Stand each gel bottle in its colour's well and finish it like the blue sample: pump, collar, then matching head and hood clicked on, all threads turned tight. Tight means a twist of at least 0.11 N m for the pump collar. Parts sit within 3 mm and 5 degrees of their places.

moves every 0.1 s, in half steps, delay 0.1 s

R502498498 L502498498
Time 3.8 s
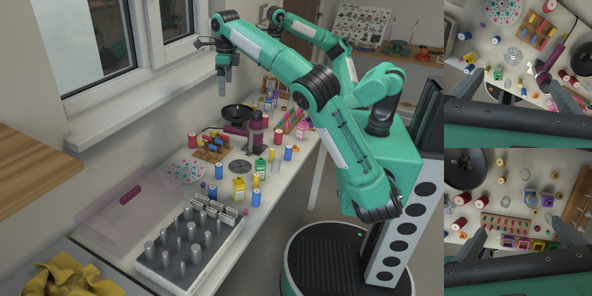C535 R557633613501600501520499598110e639619631 L502616508500600501520499598110e560586439

R498500482
R491502461498498500460e478506503
R483506434500496500460e460512505
R478512415500494500460e456502498
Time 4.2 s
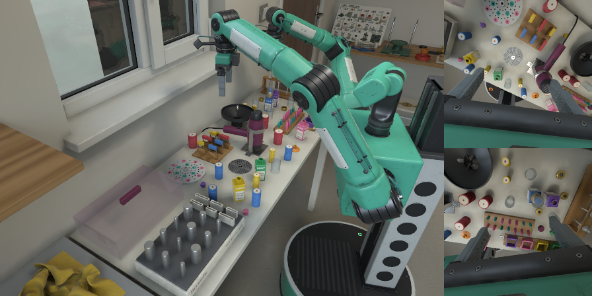C535 R555634606500600500518500598080e634620631 L502616508500600501520499598110e560586439

R476512405500492500473e460482487
R475510401500492500500e462468478
R475512399500492502500e459464473
R475514399498492502500e458464469
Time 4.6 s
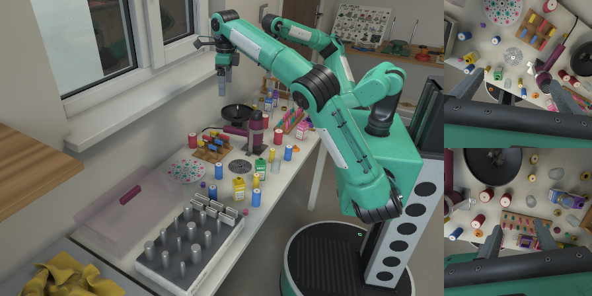C535 R549638585500600501513499599053e626614627 L501616508500600501520499598110e560586439

R474514397498492500500e453464464
R473512400500494500500e448464461
R473512400500494500500e447464457
R473512400498492500500e446466453
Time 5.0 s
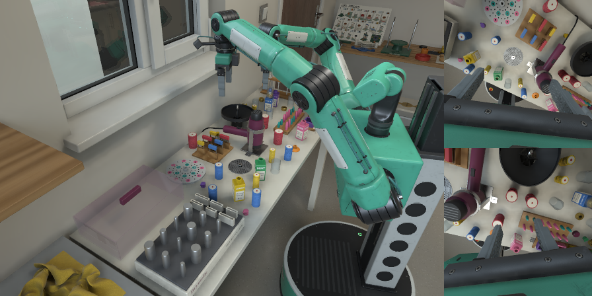C535 R543641563500600501507499600053e615606618 L501616508500600501520499598110e560586440

R473512400498492500500e445468449
R473512400500492500500e442470446
R473512400500492502500e441472442
R473514400500492502500e441476440
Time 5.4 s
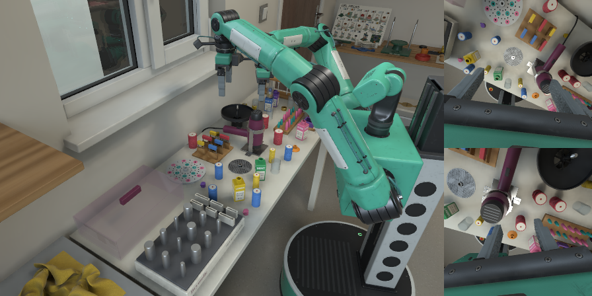C535 R536644541500600501501499600053e603599606 L501616508500600501520499598110e560586440

R473514400500492500500e442480435
R473514401498492500500e442484433
R473514400498492502500e443488431
R475514401500494502500e444490427
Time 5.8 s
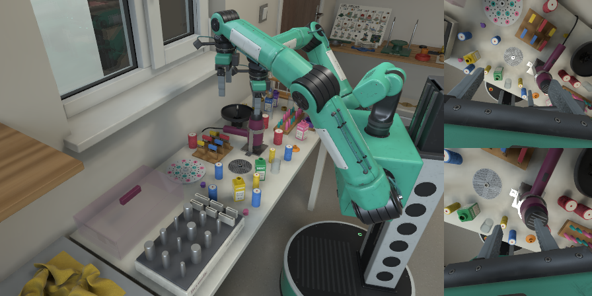C535 R530648520500600500494500600053e591595591 L501616508500600501520499598110e560586440

R473516400500494500500e445494422
R473516401500492500500e447500422
R474518403500492502500e449504419
R473520401498492502500e450508417
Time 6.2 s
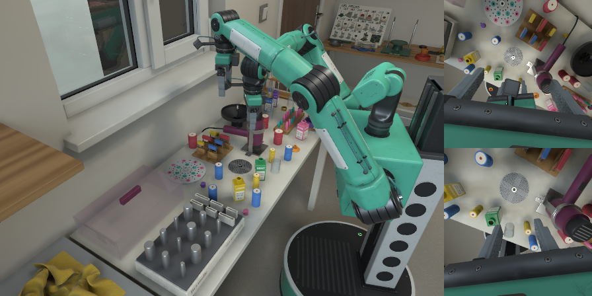C535 R524652498500600501489499599053e579594573 L501616508500600501520499598110e560586440

R473522401498492502500e452512417
R474522403500492500500e454518414
R472526404500492500500e457522411
R474530405500492502500e461526412
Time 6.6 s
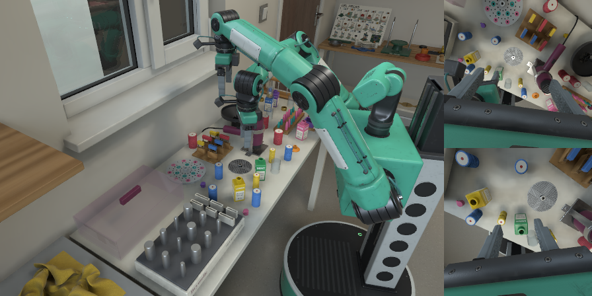C535 R518657477501600500483500599053e570597554 L501616508500600501520499598110e560586440

R475534411498492502500e465530420
R479536425498494502500
R485538444500494502500
R492536465
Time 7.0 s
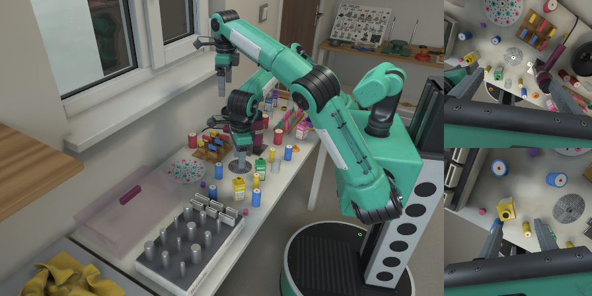C535 R513666460500600501478499598053e563603539 L501616508500600501520499598110e560586440

R496524482498498500500
hold
R502500502
hold
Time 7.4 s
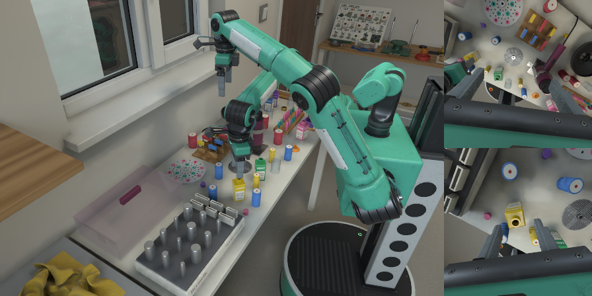C535 R513669457500600500477500597053e562605537 L501616508500600501520499598110e560586440

hold
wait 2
R504496501
hold
hold
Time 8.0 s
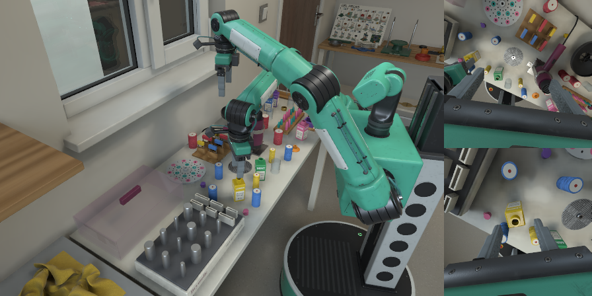C535 R513669457500600500477500597053e562605537 L501616508500600501520499598110e560586440

R502502500
R507518494
R512536491500498500500
R509550494e490512494
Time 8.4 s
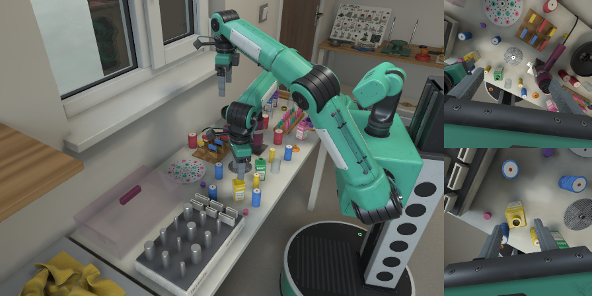C535 R514673456500600500476500597053e561606537 L501616508500600501520499598110e560586440

R504554499
R502546502
R502534502
R502516502
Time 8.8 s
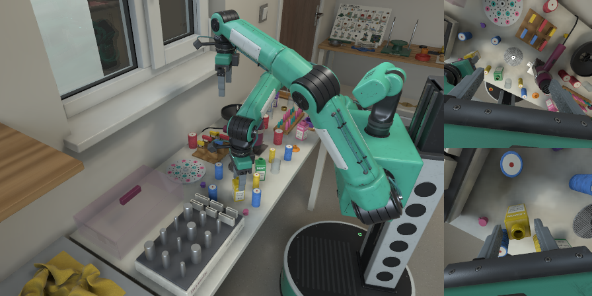C535 R515683456500600500476500597053e559609537 L501616508500600501520499598110e560586440

hold
R502498500
R500498500500500500479
hold
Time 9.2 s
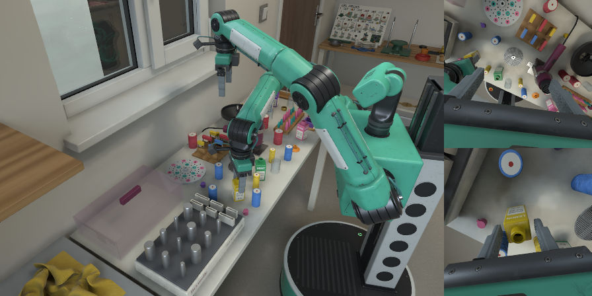C535 R515684456500600500476500597043e559609537 L501616508500600501520499598110e560586440

hold
hold
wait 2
R504480499
R504460499
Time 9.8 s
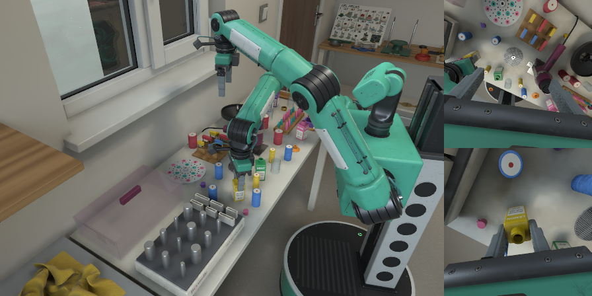C535 R514684456500600500476500597037e559609537 L501616508500600501520499598110e560586440

R502440500
R502426500e517478494
R504420501
R504422499
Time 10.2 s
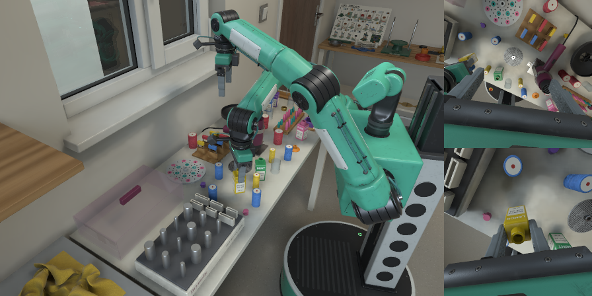C535 R515670456500600500476500597037e563604536 L501616508500600501520499598110e560586440

R502430500
R502442500
R504464499
hold
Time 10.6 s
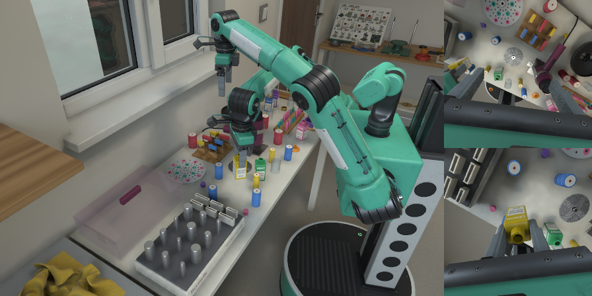C535 R515657456500600500476500597037e565602535 L501616508500600501520499598110e560586440

hold
hold
hold
R502498502 B499501499
B493506489
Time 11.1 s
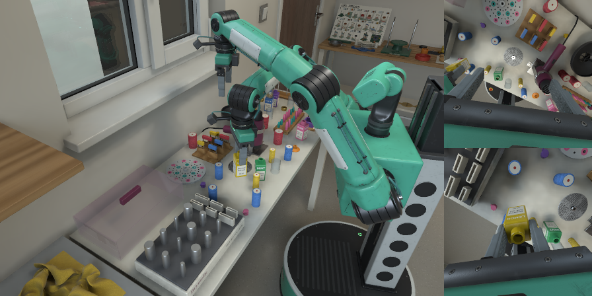C535 R515657456500600500476500597037e565602535 L501616508500600501520499598110e560586440

L504498499 B484516471
R506496499500500502500 B475526455
B470530449
B472527453
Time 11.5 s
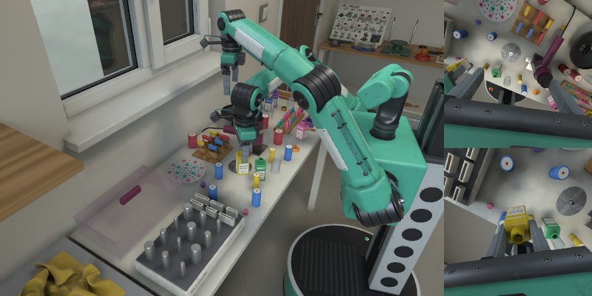C535 R519657460500600500486500599037e580601533 L511616513500600501530499595110e564586438

B480519466
B492509484
hold
hold
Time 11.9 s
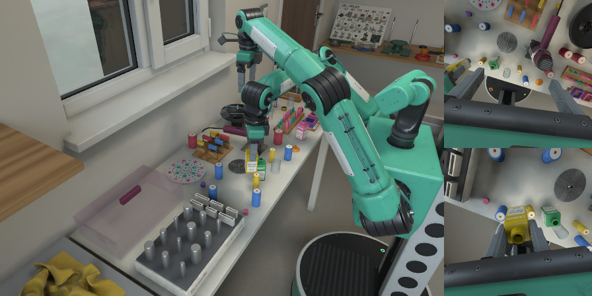C535 R523657461500600500494500600037e587602530 L520616514500600501537499593110e564586437

hold
hold
hold
hold
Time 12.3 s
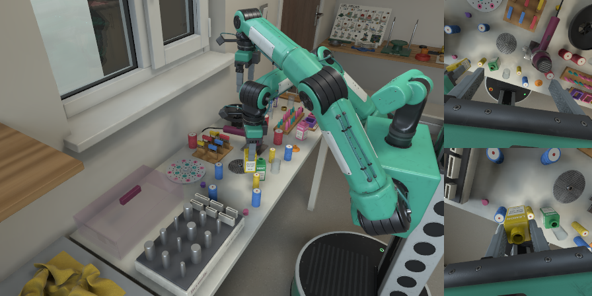C535 R523656461500600500494500600037e587601531 L520616515500600501537499593110e565586437

hold
hold
hold
hold
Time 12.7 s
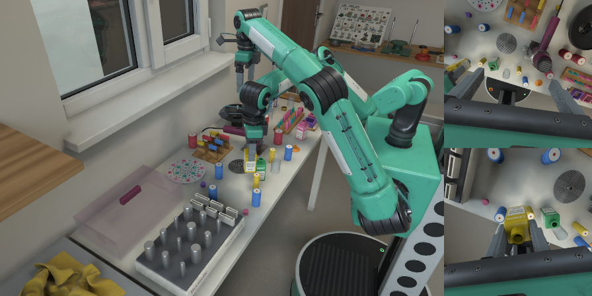C535 R523657461500600500494500600037e587602531 L519616515501600501537499593110e565586437

L502496500
Re496498501 L502492500e497498505
R502500502e495494503 L502488502e497492503
Re493490504 L504482501e497486503
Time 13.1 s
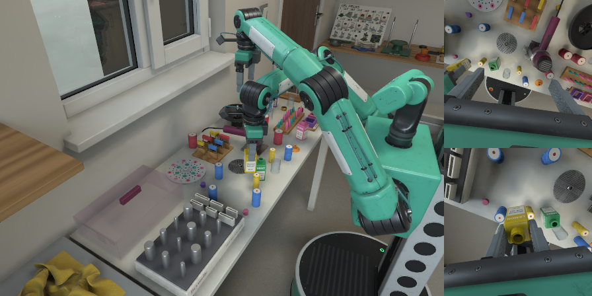C535 R523657461500600500494500600037e587600531 L519615515501600501537499593110e565585437

Re493488504 L504480499e495484503
Re491486504 L502476500e497480503
Re491484504 L502472500e497476505
Re491480504 L502468502e497472505
